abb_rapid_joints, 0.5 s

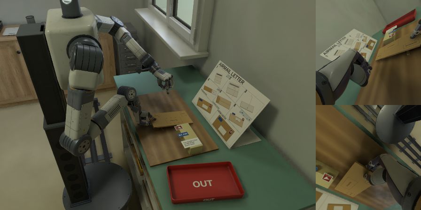R joints -19 9 -36 126 159 85 35, 353 -102 49, 89 -3 -45, -45 -1 -89, 3, tips 17 38 124, 26 56 127, 7 56 126, -10 43 56, -22 42 51. L joints 61 49 -100 104 20 -4 43, 495 60 98, 21 -36 -91, -45 79 -42, 0, tips 21 -44 80, 17 -48 124, 7 -44 74, -10 -40 66, -23 -38 59. Torso joints 791. Base. Camera 58 -1005 854, 27 76 -60, 95 -32 2
T_ROB_R: MoveAbsJ [-19.3,8.7,-36.4,125.6,158.6,84.8,35.3], vmax, fine, tool0;
T_ROB_R: g_MoveTo 2.7;
T_ROB_R: Set_thumb [16.9,38.1,123.7];
T_ROB_R: Set_index [26.2,56.0,127.0];
T_ROB_R: Set_middle [6.5,55.6,126.1];
T_ROB_R: Set_ring [-10.0,43.0,55.6];
T_ROB_R: Set_little [-21.9,41.7,51.1];
T_ROB_L: MoveAbsJ [61.3,49.1,-100.3,104.4,20.3,-4.5,42.8], vmax, fine, tool0;
T_ROB_L: g_MoveTo 0.0;
T_ROB_L: Set_thumb [21.1,-44.0,80.2];
T_ROB_L: Set_index [17.2,-47.6,124.5];
T_ROB_L: Set_middle [6.5,-43.8,74.1];
T_ROB_L: Set_ring [-9.8,-40.0,66.0];
T_ROB_L: Set_little [-22.6,-38.4,59.3];
Set_torso [791.2];
Set_base [0.0,0.0,0.0];

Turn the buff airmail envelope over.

T_ROB_R: MoveAbsJ [-14.0,4.8,-34.6,122.5,163.3,97.1,31.2], vmax, fine, tool0;
T_ROB_R: g_MoveTo 25.2;
T_ROB_R: Set_thumb [16.5,27.7,123.3];
T_ROB_R: Set_index [24.0,67.1,125.0];
T_ROB_R: Set_middle [6.5,64.8,124.8];
T_ROB_R: Set_ring [-9.9,40.8,61.9];
T_ROB_R: Set_little [-21.8,40.6,54.1];
T_ROB_L: Set_thumb [21.1,-44.1,80.0];
T_ROB_L: Set_index [16.8,-47.4,124.6];
T_ROB_L: Set_ring [-9.9,-40.0,65.9];
T_ROB_L: Set_little [-22.6,-38.4,59.2];
Set_base [0.0,-0.1,0.0];
